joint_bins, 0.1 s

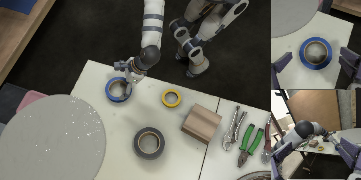R joints 144 59 96 144 63 17 74, 325 27 340, 30 95 -7, 90 -31 -30, 120. L joints 148 -17 -51 91 -80 61 -96, 595 306 64, 54 -19 -82, -33 -94 0, 120. Torso joints 319. Camera 630 749 921, -9 -41 -91, -91 41 -10

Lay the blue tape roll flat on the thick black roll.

128 128 128 128 128 128 128 255 128 128 128 127 128 128 129 255 128
